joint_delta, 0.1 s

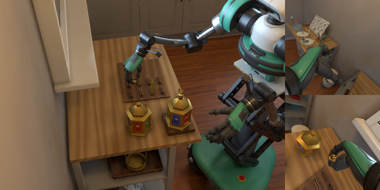R joints 28 31 -1 99 37 -83 -4, 555 -319 202, -1 0 -100, 98 19 -1, 13, tips 15 32 124, 24 61 125, 6 60 125, -10 43 56, -22 41 51. L joints 24 12 4 133 12 -88 70, 534 217 392, 59 -56 -58, -70 -71 -3, 96, tips 15 12 123, 21 -106 124, 4 -106 125, -13 -107 122, -28 -104 102. Torso joints 276. Base. Camera 1137 772 1298, -36 -62 -70, -86 50 -1

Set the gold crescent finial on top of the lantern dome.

R554451426504426478580487t501513496i499494498m500493497r500500500l500500500 L500500501500501500500500
